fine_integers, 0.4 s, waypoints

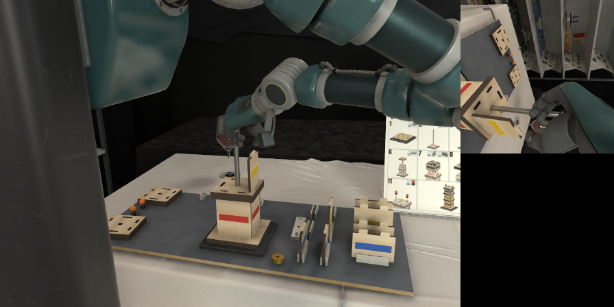R 447 -45 279, 70 5 -71, 1 100 8, 20, tips 15 29 124, 24 64 126, 7 64 125, -10 40 66, -22 39 59. Base. Camera -337 -289 498, 90 33 -29, 33 -94 -5
44678,-4548,27912,486,23654,870,1991,1476,2942,12441,2353,6446,12581,677,6421,12505,-978,4038,6613,-2155,3900,5938,0,0,0

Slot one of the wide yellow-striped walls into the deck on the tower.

44764,-4724,27874,503,23667,890,2010,1472,2935,12442,2351,6453,12580,675,6429,12502,-984,4030,6551,-2155,3900,5942,-2007,2788,1
